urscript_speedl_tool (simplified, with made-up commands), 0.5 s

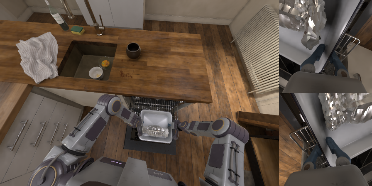R 257 827 31, -31 94 11, -94 -32 10, 3. L 16 828 56, 32 94 8, -95 32 8, 3. Base. Camera 1494, 0 93 36, 100 0 0

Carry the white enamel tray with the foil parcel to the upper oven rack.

right: speedl(in_tool([0.006, -0.021, 0.072, 0.00, 0.00, 0.00]), a=5)
right: rq_move(255)
left: speedl(in_tool([0.006, 0.022, 0.071, 0.00, 0.00, 0.00]), a=5)
left: rq_move(255)
set_base([0.000, 0.000, 0.000])
